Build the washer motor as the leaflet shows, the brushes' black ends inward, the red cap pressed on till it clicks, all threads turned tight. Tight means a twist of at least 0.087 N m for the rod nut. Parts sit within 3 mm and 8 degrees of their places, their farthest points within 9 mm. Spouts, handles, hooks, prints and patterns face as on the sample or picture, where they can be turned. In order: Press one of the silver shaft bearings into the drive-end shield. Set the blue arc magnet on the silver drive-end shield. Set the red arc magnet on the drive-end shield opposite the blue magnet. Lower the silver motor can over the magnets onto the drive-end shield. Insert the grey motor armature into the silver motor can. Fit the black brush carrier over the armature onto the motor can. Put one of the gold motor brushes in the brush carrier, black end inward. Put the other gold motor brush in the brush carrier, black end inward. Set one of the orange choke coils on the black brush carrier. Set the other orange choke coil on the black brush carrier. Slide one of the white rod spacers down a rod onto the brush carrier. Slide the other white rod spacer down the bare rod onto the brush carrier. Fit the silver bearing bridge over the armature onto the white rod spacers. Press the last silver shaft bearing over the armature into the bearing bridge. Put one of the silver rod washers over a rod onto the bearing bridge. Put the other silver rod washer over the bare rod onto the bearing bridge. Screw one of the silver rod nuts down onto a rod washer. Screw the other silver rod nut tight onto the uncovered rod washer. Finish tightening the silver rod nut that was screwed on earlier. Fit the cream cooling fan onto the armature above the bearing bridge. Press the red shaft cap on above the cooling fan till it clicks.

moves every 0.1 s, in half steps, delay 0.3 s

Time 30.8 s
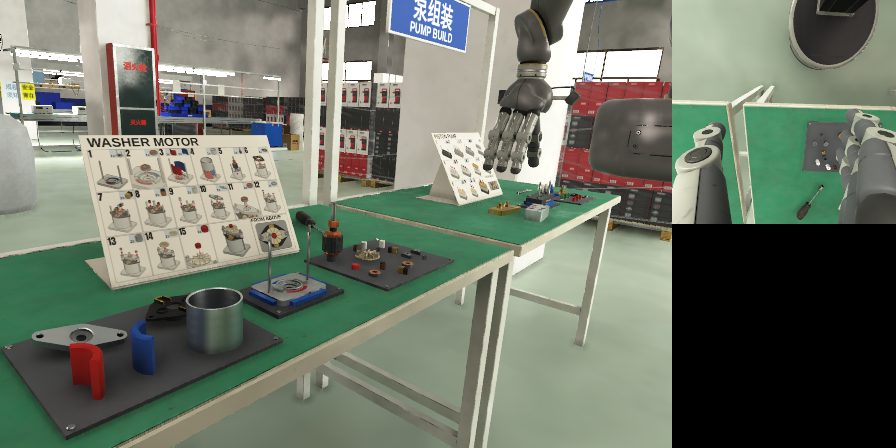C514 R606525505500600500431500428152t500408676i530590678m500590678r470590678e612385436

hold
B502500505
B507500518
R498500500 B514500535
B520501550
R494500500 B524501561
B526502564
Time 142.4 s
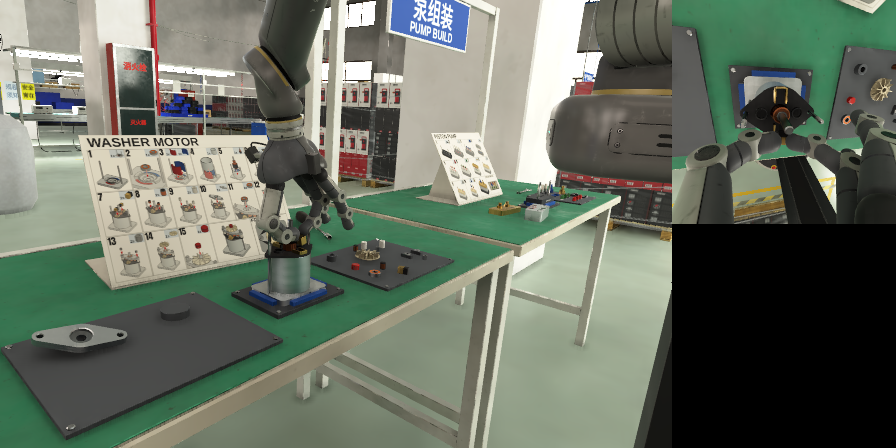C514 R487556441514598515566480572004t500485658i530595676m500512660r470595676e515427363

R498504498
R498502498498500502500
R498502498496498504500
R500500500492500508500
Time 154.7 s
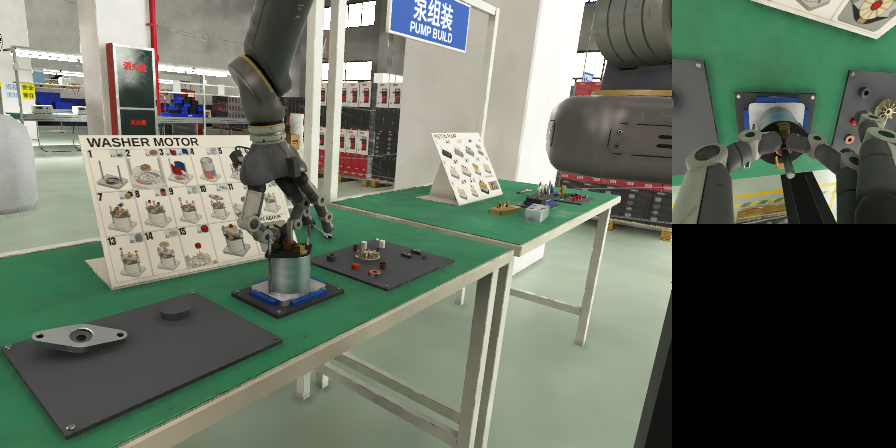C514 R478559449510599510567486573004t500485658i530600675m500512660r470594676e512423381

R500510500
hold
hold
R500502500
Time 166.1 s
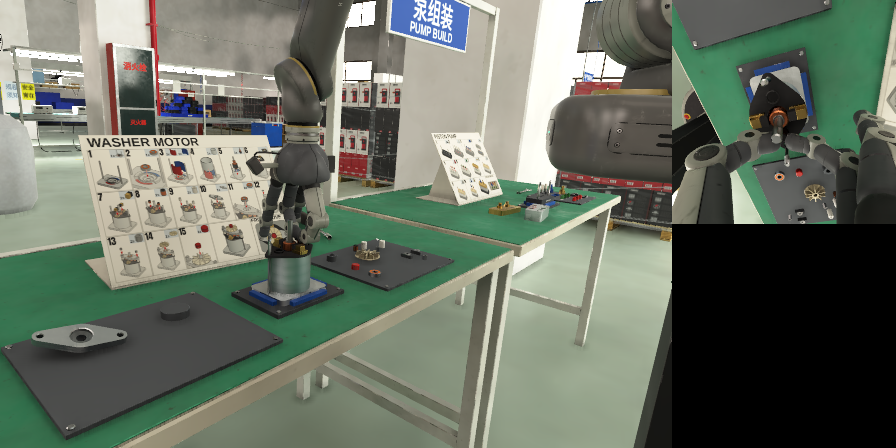C514 R487560450501600499449501586004t500484658i530599675m500512661r470595676e523408411

Rt500498500i500514491r500516492
Ri500515490r500517491
Ri500516489r500520487
Ri500514490r500515489
R500498500i500511492r500512491
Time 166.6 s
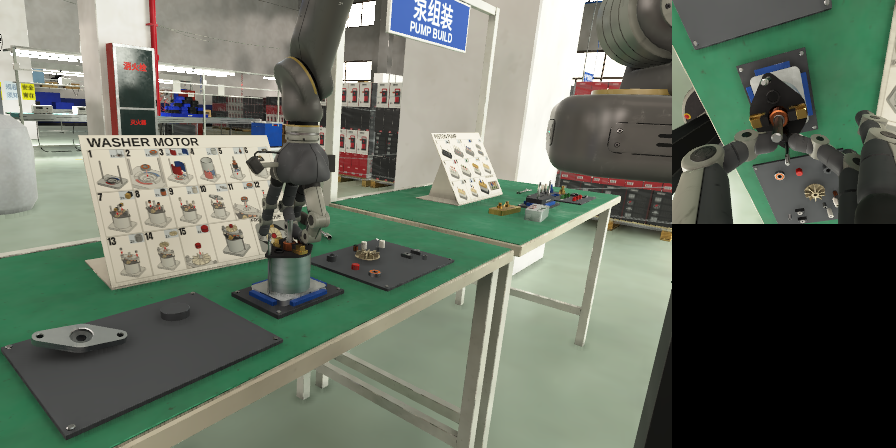C514 R487560450501600499449501586012t500481658i530603673m500516660r470600674e523408411

R500490500r500507494
R500478500r500503497
R500458500i500502498r500501499
R502444504r500505496
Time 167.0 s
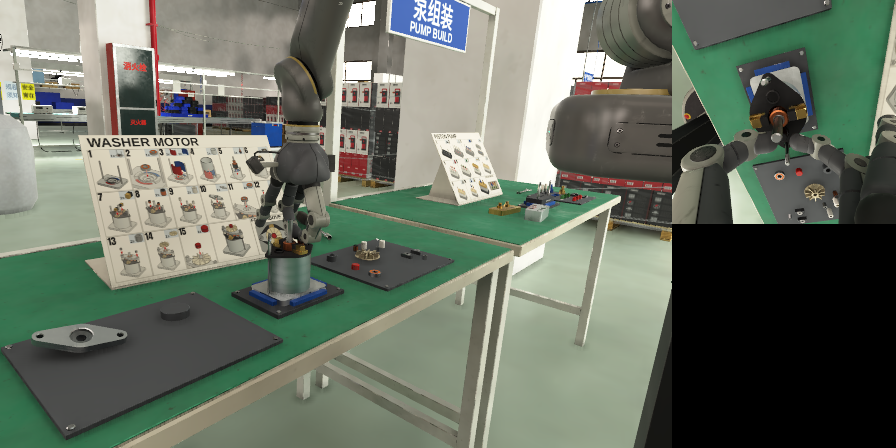C514 R487560450501600499449501586013t500481658i530622659m500517660r470621660e523408410

R511438523500494500500r500505496
R525442549500488500500
R534460570500486500500
R541478584500482500500
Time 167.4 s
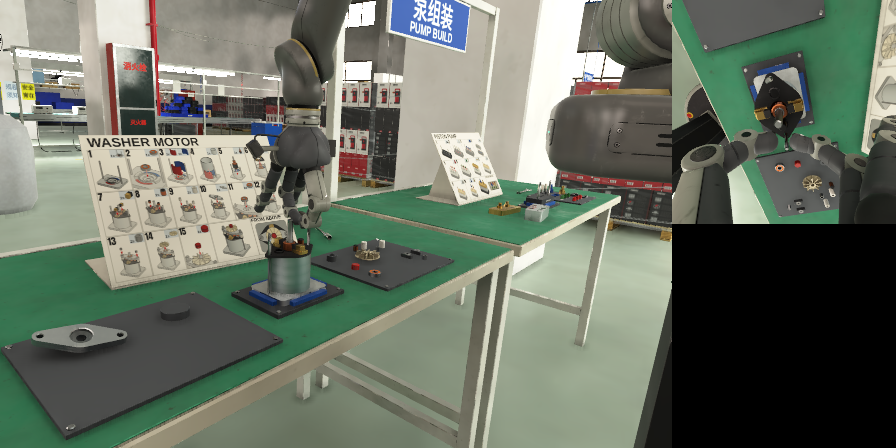C514 R487551450501600499449501586013t500481658i530623659m500517660r470622660e527402408

R543488590500480498500
R543494590500480498500
R543498588500478500500
R543502588500478500500
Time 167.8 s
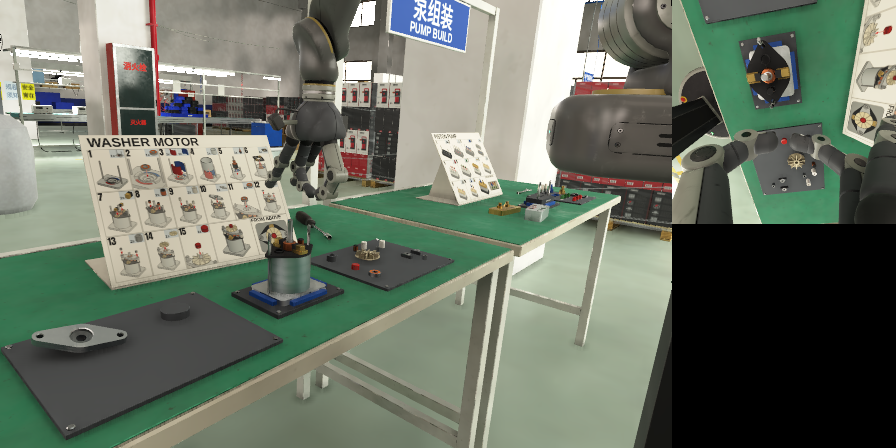C514 R494542464500600500440500580013t500481658i530623659m500517660r470624658e535397415

R543508588500478500500
R541516588502478500500
R541530584502478502500
R536544576500478502500e506540564
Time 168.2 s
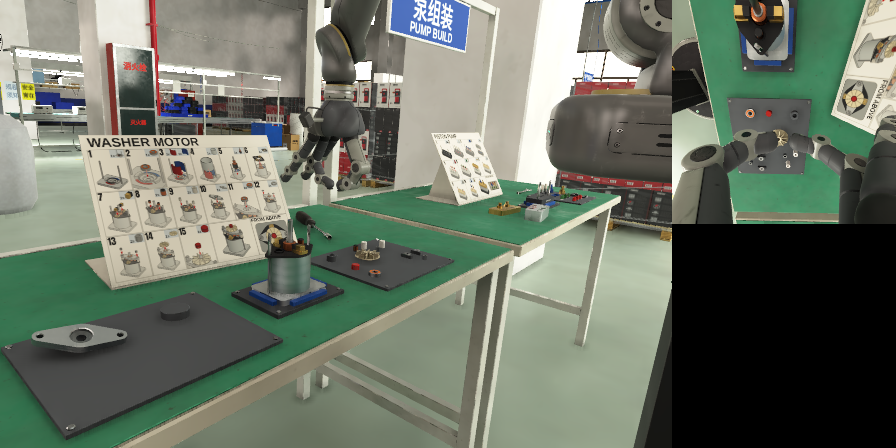C514 R504541484501600500427501569013t500481658i530623659m500517660r470623658e539399428

R532560566500480500500
R525572555502480500500
R518578537502482502500
R513576523502486502500
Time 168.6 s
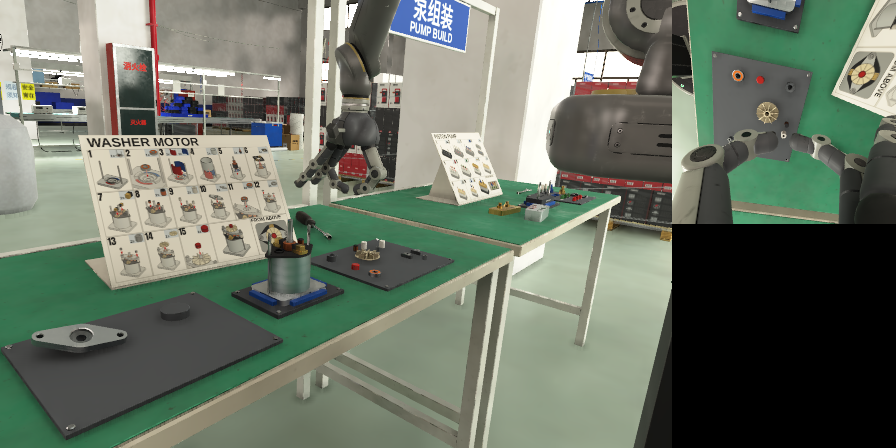C514 R513548502500600500416501555013t500481658i530623659m500517660r470623658e541405442

R507564514502488500500
R502552504502490500500
R500534500
R502520500500498502500
